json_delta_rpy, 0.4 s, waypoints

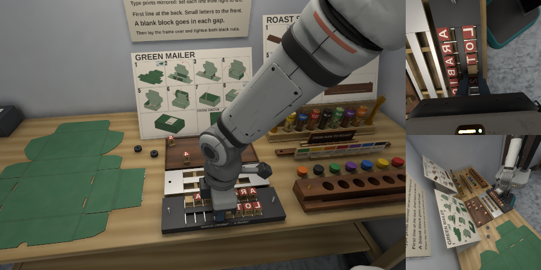R 431 46 40, 0 0 -100, -83 55 0, 19. Base. Camera 226 261 521, 60 -49 -63, -64 -77 -1

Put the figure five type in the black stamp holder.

{"arm": {"position": {"x": 0.1, "y": 0.0, "z": 2.6}, "rotation": {"roll": -0.1, "pitch": -0.1, "yaw": -0.1}, "grip": 0.30}, "base": {"forward": -0.2, "left": 0.0, "turn_left": 0.0}}
